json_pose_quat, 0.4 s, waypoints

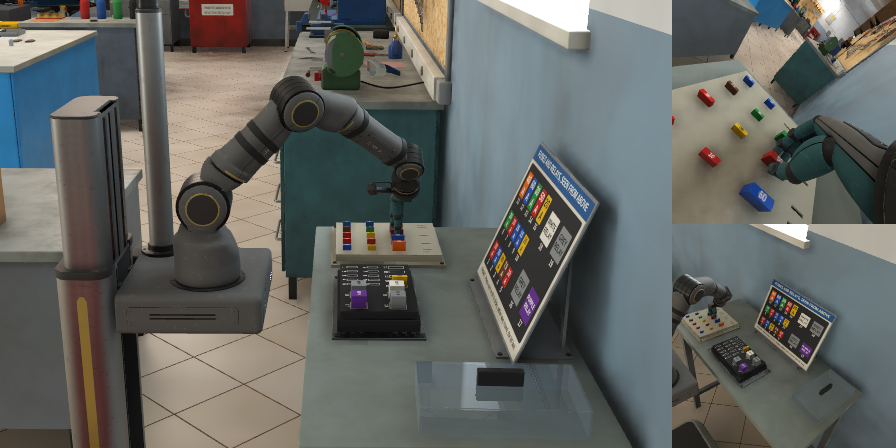R 457 283 21, 0 0 -100, 1 100 0, 7, tips 12 29 105, 20 49 106, 5 49 106. Base. Camera 313 -1685 681, 0 95 -31, 100 0 1
{"arm": {"position": [0.457, 0.283, 0.021], "rotation": [0.000, 0.003, 1.000, 0.002], "gripper": 0.007, "thumb": [0.012, 0.029, 0.105], "index": [0.020, 0.049, 0.106], "middle": [0.005, 0.049, 0.106]}, "base": [0.000, 0.000, 0.000]}

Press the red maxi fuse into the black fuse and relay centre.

{"arm": {"position": [0.457, 0.273, 0.061], "gripper": 0.000, "thumb": [0.014, 0.041, 0.101], "index": [0.019, 0.044, 0.104], "middle": [0.005, 0.044, 0.103]}}
